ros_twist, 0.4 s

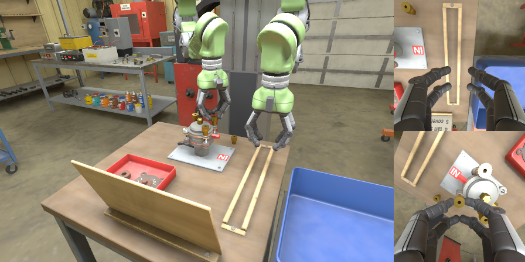R 362 25 957, 0 0 -100, 63 -78 0, 17, tips 18 -16 146, 18 17 146, -18 7 143, -18 -7 143. L 450 221 946, 0 -1 -100, 0 100 -1, 31, tips 19 24 146, 18 -24 146, -18 -24 147, -18 24 146. Base. Camera 973 296 1251, -77 -42 -47, -45 89 -5

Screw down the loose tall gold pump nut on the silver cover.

right_twist: {linear: {x: -0.007, y: 0.037, z: 0.000}, angular: {x: -0.01, y: 0.00, z: -2.19}}
right_gripper: {position: 0.001}
right_thumb: {thumb_x: 0.000, thumb_y: 0.012, thumb_z: -0.003}
right_index: {index_x: 0.000, index_y: -0.012, index_z: -0.006}
right_middle: {middle_x: 0.000, middle_y: -0.008, middle_z: -0.004}
right_ring: {ring_x: 0.000, ring_y: 0.008, ring_z: -0.004}
left_twist: {linear: {x: 0.000, y: 0.000, z: 0.000}, angular: {x: 0.00, y: 0.00, z: 0.00}}
left_gripper: {position: 0.031}
left_thumb: {thumb_x: 0.000, thumb_y: 0.000, thumb_z: 0.000}
left_index: {index_x: 0.000, index_y: 0.000, index_z: 0.000}
left_middle: {middle_x: 0.000, middle_y: 0.000, middle_z: 0.000}
left_ring: {ring_x: 0.000, ring_y: 0.000, ring_z: 0.000}
cmd_vel: {linear: {x: 0.000, y: 0.000}, angular: {z: 0.000}}
